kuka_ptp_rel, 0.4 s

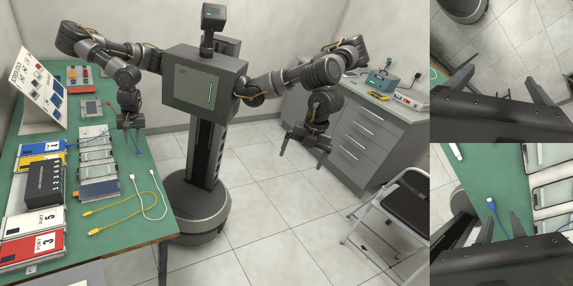R joints 114 22 -112 134 -66 7 -24, 384 -158 75, 0 -1 -100, 69 -73 0, 34. L joints -4 131 10 112 -76 39 122, 366 515 274, 0 0 -100, 0 100 0, 110. Torso joints 630. Base. Camera 1077 450 765, -76 -25 -60, -41 90 14

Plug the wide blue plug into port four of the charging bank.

R: PTP_REL {A1 -2.43, A2 -4.00, A3 -0.48, A4 -0.33, A5 0.58, A6 -2.84, A7 -2.52}
L: PTP_REL {A1 0.07, A2 -0.04, A3 -0.09, A4 -0.06, A5 -0.04, A6 0.01, A7 -0.14}
